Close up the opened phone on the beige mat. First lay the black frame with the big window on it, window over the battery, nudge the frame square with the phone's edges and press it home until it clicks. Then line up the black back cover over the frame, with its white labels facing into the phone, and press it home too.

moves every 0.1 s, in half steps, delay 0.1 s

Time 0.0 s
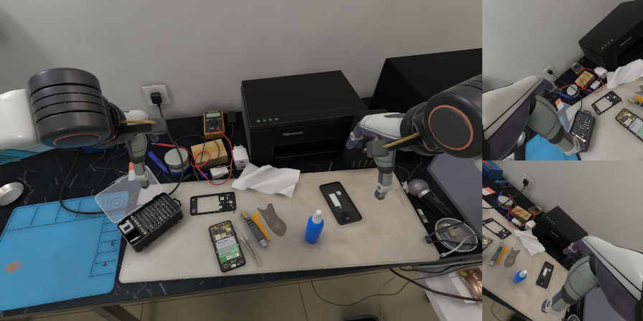C546 R544591327500600500490500599093t515490622i521603619m504605623r487605619l472601598e572555226 L445591338500600500510500401093t515510622i521397619m504395623r487394619l472398598e369560292

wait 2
Li501500500r500508502l500502501
Li502500500m501500500r500536501l501519507
Li502500500m502500500r501558485l504543503
Lr503561465l509561482
Lr504539462l509549468
Lr503517472
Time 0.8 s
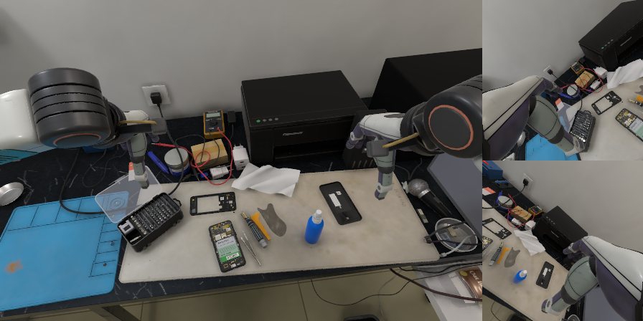C546 R544591327500600500490500599093t515490622i521603619m504605623r487605619l472601598e572555226 L445591338500600500510500401093t515510622i523397619m506395623r490460599l477452596e369560292

Ll503507484
hold
Lr500500497l501501497
Ri501500500r500493502l500498501 Lr500500498
Ri502500500m501500500r500464501l501481507
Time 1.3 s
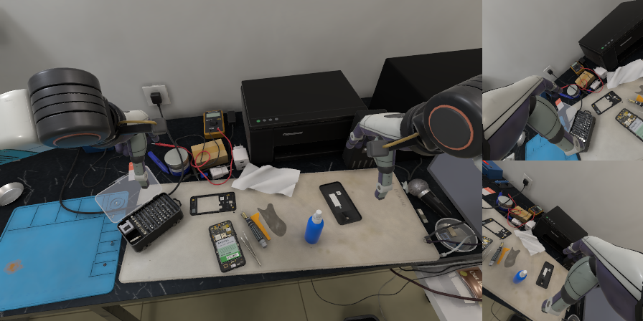C546 R544591327500600500490500599093t515490622i521603619m504605623r487604620l472601599e572555226 L445591338500600500510500401093t515510622i523397619m506395623r491468579l481468571e369560292

Rm502500500r501442485l504457503 Lr500500499
Rm502500500r503439464l509439482
Ri501500500r504461461l509451468
Rr503483472l507474470
hold
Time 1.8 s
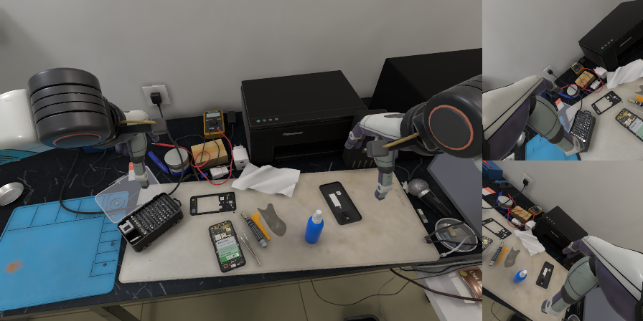C546 R544591327500600500490500599093t515490622i524603619m506605623r491533584l480534577e572555226 L445591338500600500510500401093t515510622i523397619m506395623r491468578l481468571e369560292

Rr500499494
R497498499502498499500t500504500i500497501m500496500l501499497 L503506503t500496500i500503501m500504500
R490494497504494501500t500505500i500496501m500495500r500500498 L510514509t500493500i500506502m500507500
R483490494507490502500t500505500m500495500 L518528519t500490500i500509503m500510500
R476488492511484500500t500503500m500496500 L526542529t500489500i500508502m500511500
